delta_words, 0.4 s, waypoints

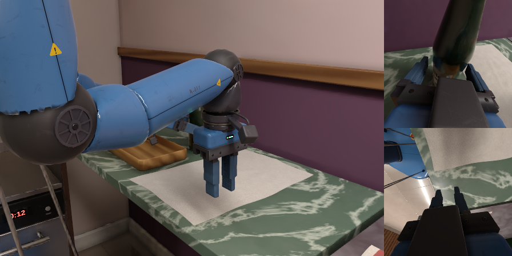R 57 292 596, 3 100 2, 80 -3 60, 31. L 25 311 1060, 91 37 20, 22 0 -98, 94. Base. Camera 388, 0 28 96, 100 -1 0

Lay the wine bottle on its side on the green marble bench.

R right 0 L left 1 tipaway 0 close 40 B500500500
